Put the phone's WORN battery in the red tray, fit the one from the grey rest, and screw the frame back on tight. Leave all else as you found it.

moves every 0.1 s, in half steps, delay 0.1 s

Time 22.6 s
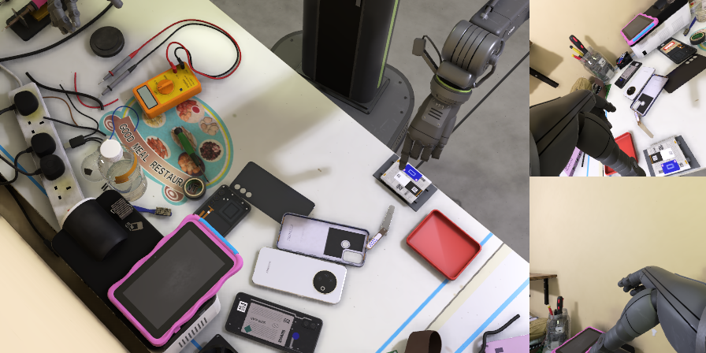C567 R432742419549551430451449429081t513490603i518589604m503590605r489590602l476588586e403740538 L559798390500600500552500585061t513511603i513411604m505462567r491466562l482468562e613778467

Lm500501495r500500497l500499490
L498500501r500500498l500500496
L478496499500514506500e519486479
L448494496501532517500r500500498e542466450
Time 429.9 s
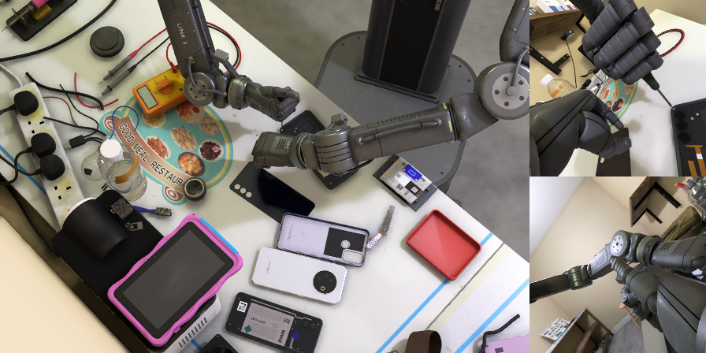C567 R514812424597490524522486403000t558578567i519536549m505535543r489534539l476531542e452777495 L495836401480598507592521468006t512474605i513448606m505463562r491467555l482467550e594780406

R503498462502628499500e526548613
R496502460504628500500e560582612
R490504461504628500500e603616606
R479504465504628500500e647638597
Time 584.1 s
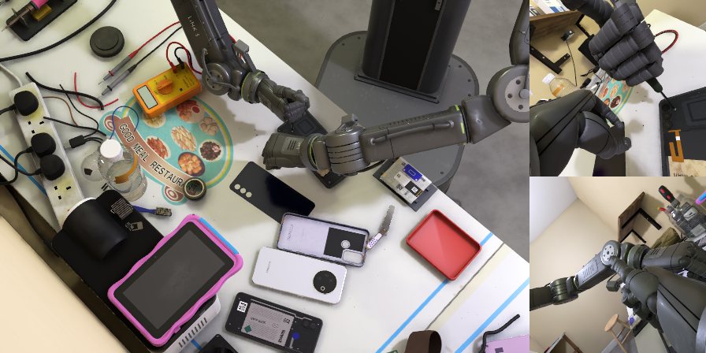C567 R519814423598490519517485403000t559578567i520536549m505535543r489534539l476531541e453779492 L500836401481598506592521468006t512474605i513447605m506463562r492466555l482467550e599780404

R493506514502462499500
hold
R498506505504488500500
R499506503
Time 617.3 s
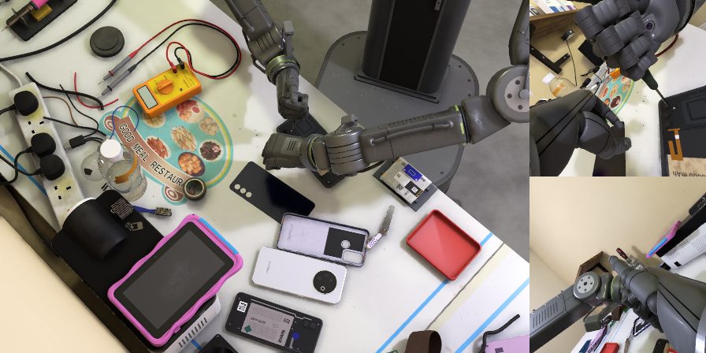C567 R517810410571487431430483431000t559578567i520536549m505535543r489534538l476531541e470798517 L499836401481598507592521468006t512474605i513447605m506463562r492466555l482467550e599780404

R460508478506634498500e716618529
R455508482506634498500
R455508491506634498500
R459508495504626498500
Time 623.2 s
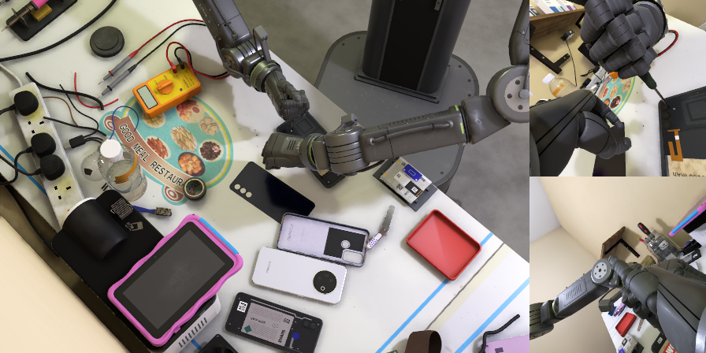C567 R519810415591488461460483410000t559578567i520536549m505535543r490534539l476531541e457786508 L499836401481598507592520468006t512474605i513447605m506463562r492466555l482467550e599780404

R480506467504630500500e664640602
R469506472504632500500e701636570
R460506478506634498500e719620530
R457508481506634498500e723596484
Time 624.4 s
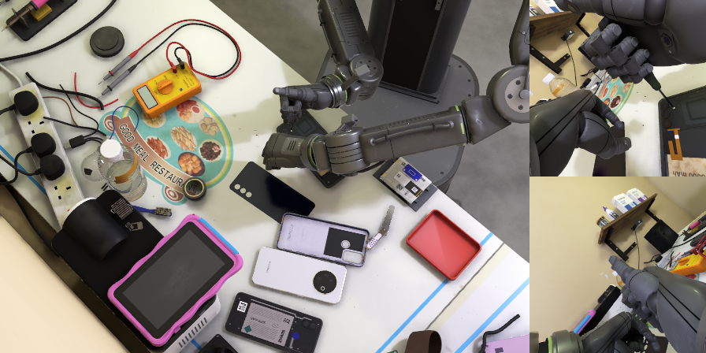C567 R503813406464489407408485537000t559578567i520536549m505535543r490534539l476531541e521819508 L500836401481598507592521468006t512474605i513447605m506463562r492466555l482467550e599780404

hold
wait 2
R501502502
R502504504
R505506502500492500500
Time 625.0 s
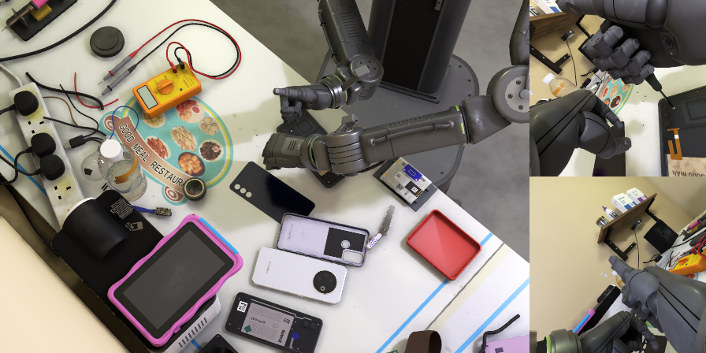C567 R503813406464489407408485537000t559578567i520536549m505535543r490534539l476531541e522819508 L500836401481598507592521468006t512474605i513447605m506463562r492466555l482467550e599780404

R508504503500482500500
R512504502500470500500
R514504503498460501500
R517504504498452501500
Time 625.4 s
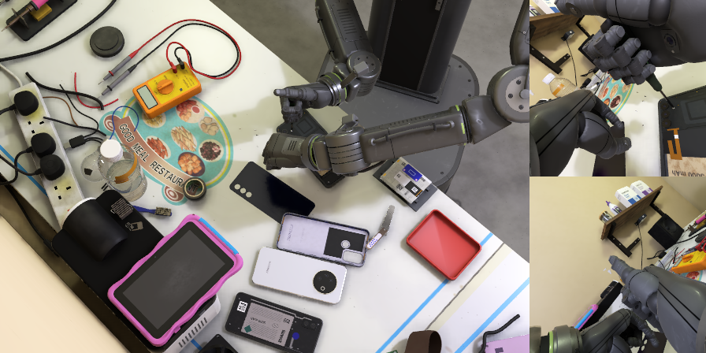C567 R504813406475490404405485526000t559578567i520536549m505535543r490534539l476531541e517818513 L500836401480598507592521468006t512474605i513447605m506463562r492466555l482467550e599780404

R520504507498444501500
R523504508500434500500
R526504511499428498500e378464534
R526504515499422498500e363450525
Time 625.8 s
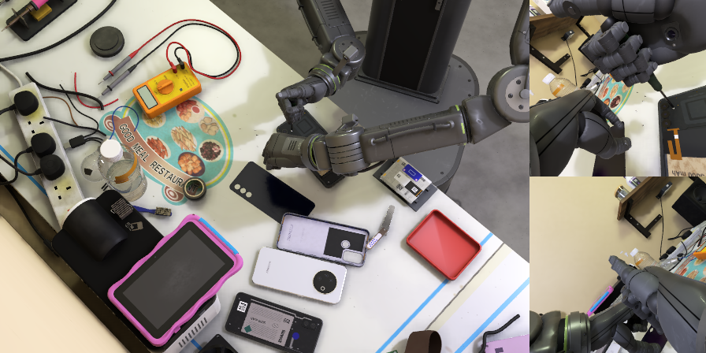C567 R509813406508490401401485493000t559578567i520536549m505535543r490534539l476531541e501815520 L500836401480598507592521468006t512474605i513447605m506463562r492466555l482467550e599780404

R525504518497418499500
R524504520498416501500
R523504523500414500500
R519504525500416500500
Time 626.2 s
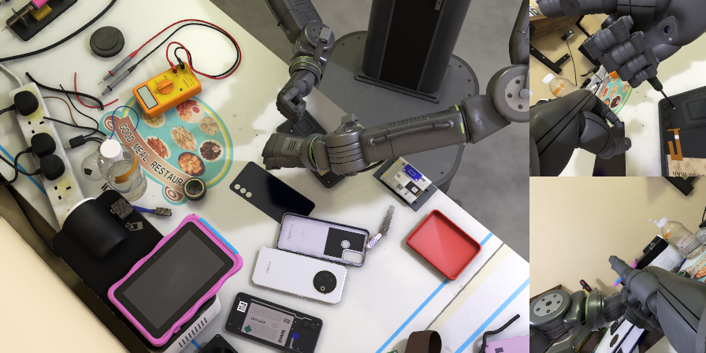C567 R515813409553490416415484449000t559578567i520536549m505535543r490534539l476531541e477804520 L500836401481598507592521468006t512474605i513447605m506463562r492466555l482467550e599780404

R515504524502420499500
R510504524502428499500
R509504522502434499500
R506504519500442500500
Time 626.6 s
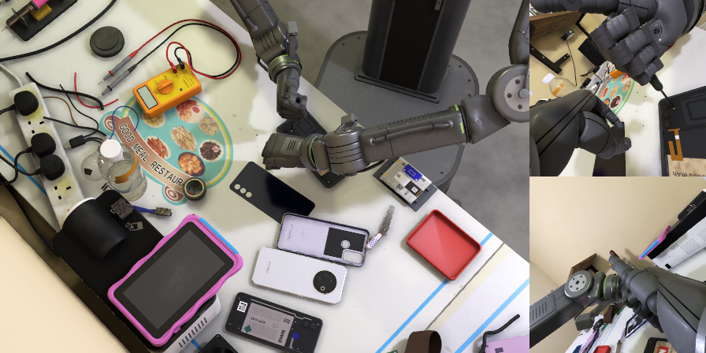C567 R518813414584490447446485417000t559578567i520536549m505535543r490534539l476531541e460790512 L499836401481598507592520468006t512474605i513447605m506463562r492466555l482467550e599780404

R503504518499448498500
R501504519499450498500
R501504519501450497500
R499504518502450499500
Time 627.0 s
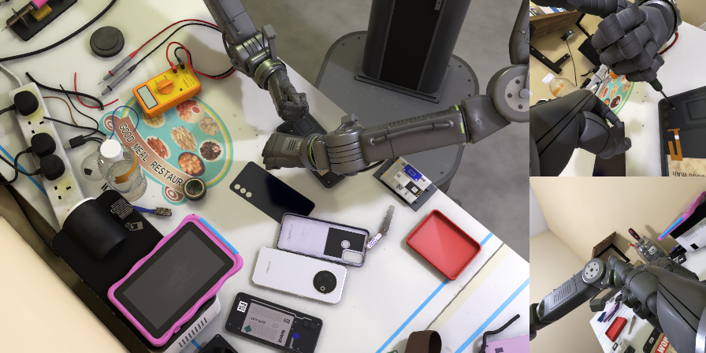C567 R519813417596490475473484405000t559578567i520536549m505535543r490534539l476531541e455783504 L500836401481598506592520468006t512474605i513447605m506463562r492466555l482467550e599780404

R499504518502452499500
R499504518500452500500
R497504519499452498500
R496504517499452498500
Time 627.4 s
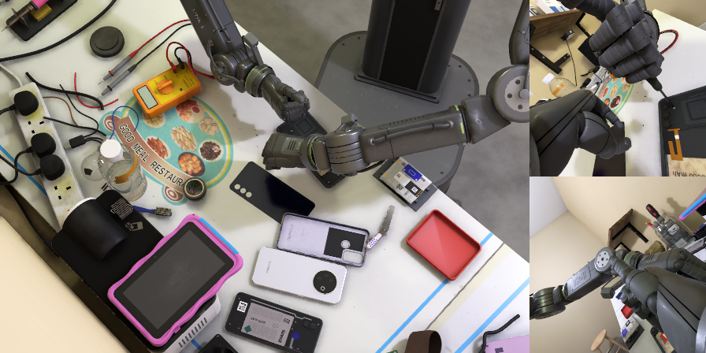C567 R519813421600491502501485401000t559578567i520536549m505535543r490534539l476531541e453779496 L500836401481598507592520468006t512474605i513447605m506463562r492466555l482467550e599780404

R495504515502452499500
R495504513502456499500
R494504511502464499500
R497500508501476497500
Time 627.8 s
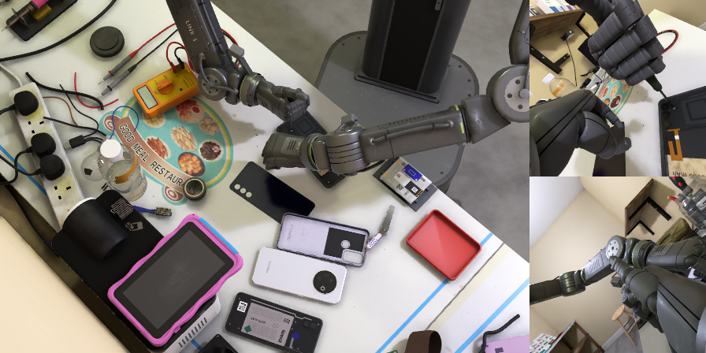C567 R518813424596491528526485405000t559578567i520536549m505535543r490534539l476531541e453778489 L500836401481598507592520468006t512474605i513447605m506463562r492466555l482467550e599780404

R500496506
R502492504
R503490503
R503490501
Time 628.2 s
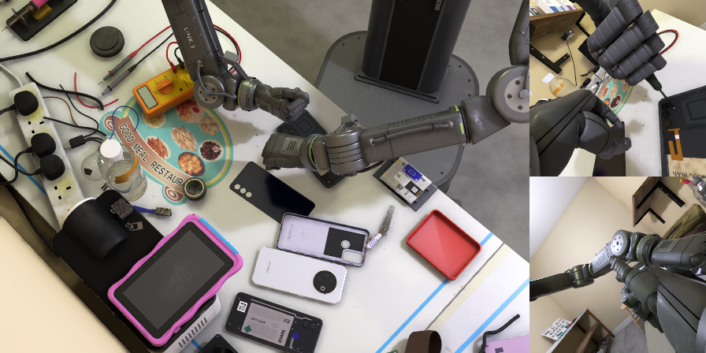C567 R518813425593490535533485407000t559578567i520536549m505535543r490534539l476531541e453777487 L499836401481598507592520468006t512474605i513447605m506463562r492466555l482467550e599780404

hold
hold
hold
R508496488498544501500
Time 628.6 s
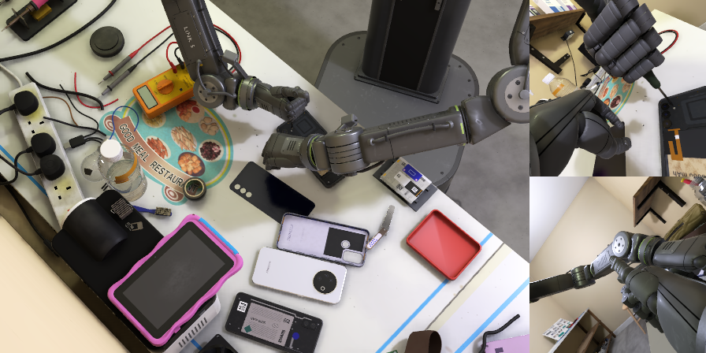C567 R518812425593489535534485407000t559578567i520536549m505535543r490534539l476531541e453777487 L499836401481598507592520468006t512474605i513447605m506463562r492466555l482467550e599780404

R513494473498586501500
R511494465500618500500
R505498461502626499500e534562618
R499502461504628500500e571596618
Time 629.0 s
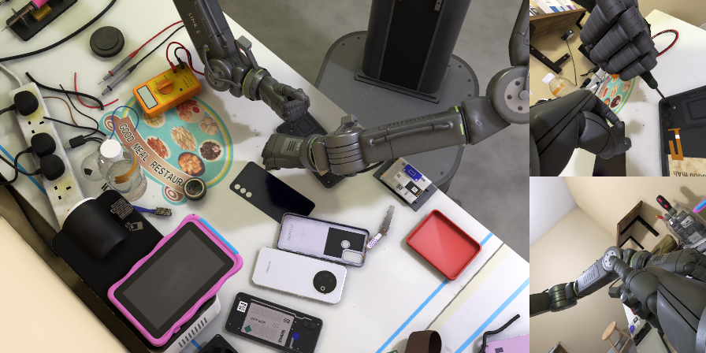C567 R519810419599488488486483402000t559578567i520536549m505535543r490534539l476531541e454782504 L499836401481598507592520468006t512474605i513447605m506463562r492466555l482467550e599780404

R493504462504628500500e620626615
R480504467504628500500e666640602
R469506472504632498500e701636570
R460508478506634498500
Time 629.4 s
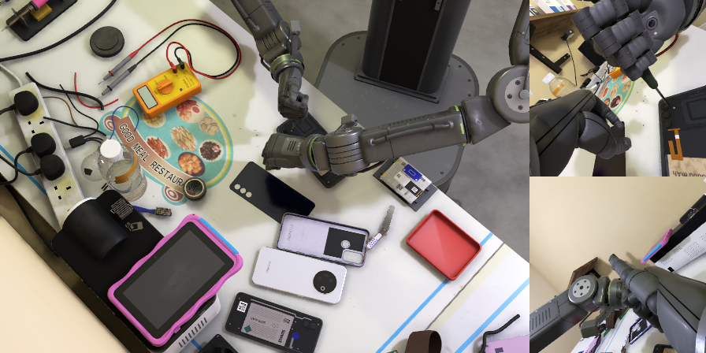C567 R517810409565488425424483438000t559578567i520536549m505535543r490534539l476531541e478804520 L500836401481598507592521468006t512474605i513447605m506463562r492466555l482467550e599780404

R457508481506634498500
R456508488506634498500
R459508495504626498500
R475506502501590497500
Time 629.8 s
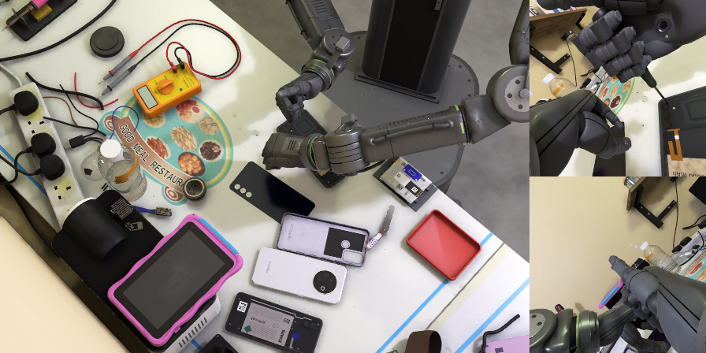C567 R506811405493489401402484509000t559578567i520536549m505535543r490534539l476531541e514818514 L500836401481598507592521468006t512474605i513447605m506463562r492466555l482467550e599780404

R488504503
R497504503
R499504503
R501504502
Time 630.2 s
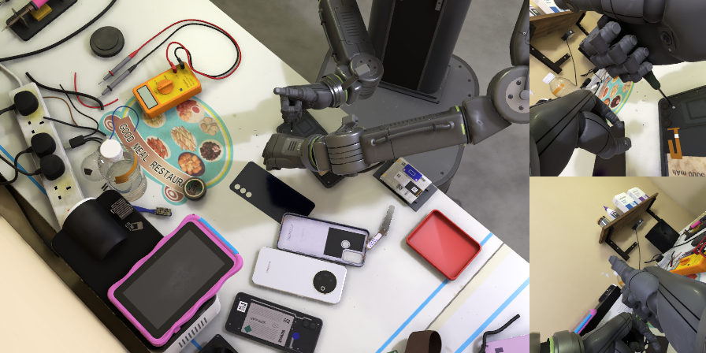C567 R503812406464489407408485537000t559578567i520536549m505535543r490534539l476531541e522819509 L500836401481598507592521468006t512474605i513447605m506463562r492466555l482467550e599780404

R501504502
hold
hold
hold
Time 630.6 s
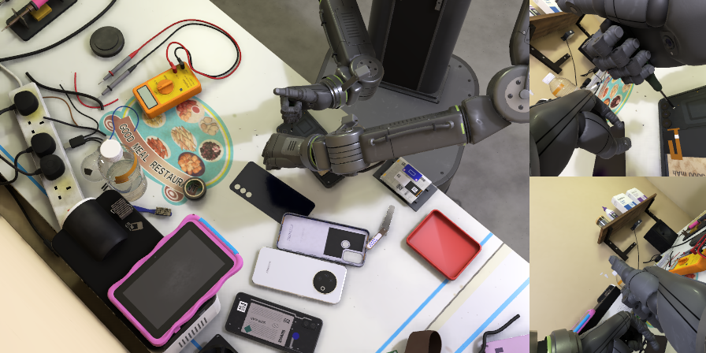C567 R503813406464489407408485537000t559578567i520536549m505535543r490534539l476531541e522819508 L500836401481598507592521468006t512474605i513447605m506463562r492466555l482467550e599780404

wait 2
R502502504
R502504504
R503504503500492500500
R507504501500482500500
R512504502500470500500e453498526
R514504503498460501500e439494534
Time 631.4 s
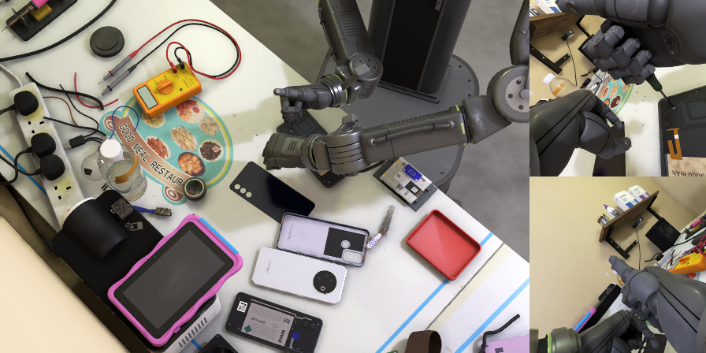C567 R504813406470490405406485532000t559578567i520536549m505535543r490534539l476531541e519818511 L500836401480598507592521468006t512474605i513447605m506463562r492466555l482467550e599780404

R518504506498450501500e426490540
R520504507498444501500e414482543
R523504508500434500500
R526504511500428500500
